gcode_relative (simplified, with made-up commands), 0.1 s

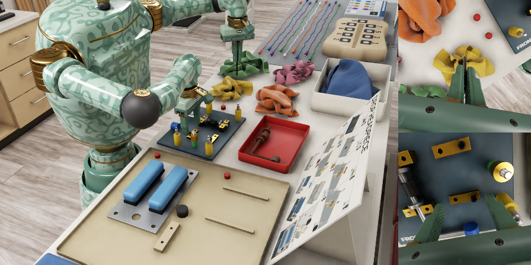R 374 2 49, 1 1 -100, -7 -100 -1, 64. L 427 282 180, -1 0 -100, -82 -58 1, 4. Base. Camera 881 -895 737, -39 72 -57, 90 44 -6

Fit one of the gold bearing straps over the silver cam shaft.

T2 G91 G1 X0.0 Y0.0 Z0.0 A0.0 B0.0 C0.0 S0.1
